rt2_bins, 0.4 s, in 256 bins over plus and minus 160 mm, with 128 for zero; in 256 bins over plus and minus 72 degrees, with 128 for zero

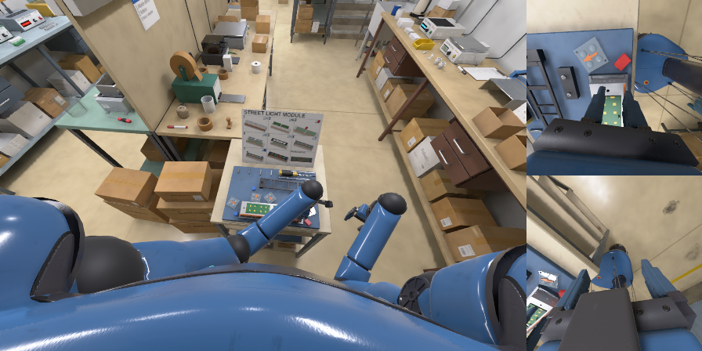R 361 -378 100, 1 1 -100, -55 -84 -1, 94. L 394 -132 85, 0 1 -100, -97 23 0, 32. Base. Camera 98 7 845, 53 5 -84, 9 -100 0

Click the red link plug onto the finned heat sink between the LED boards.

0 119 123 128 127 128 129 0 109 87 113 127 128 76 168 128 128 128
